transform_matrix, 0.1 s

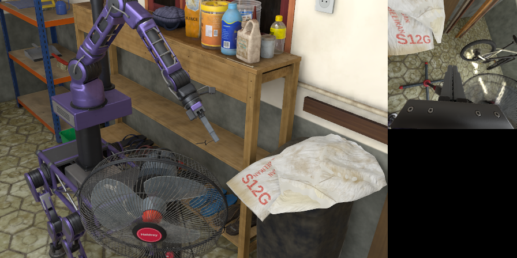R 652 167 943, 68 13 -72, 66 -52 54, 0. Camera 1659 -744 1676, -69 56 -46, 63 78 0
matrix: 0.304 0.664 0.683 0.652 0.844 -0.520 0.130 0.167 0.442 0.537 -0.718 0.943; gripper: 0.000

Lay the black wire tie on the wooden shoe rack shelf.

matrix: 0.286 0.707 0.647 0.617 0.830 -0.520 0.201 0.201 0.479 0.479 -0.736 0.914
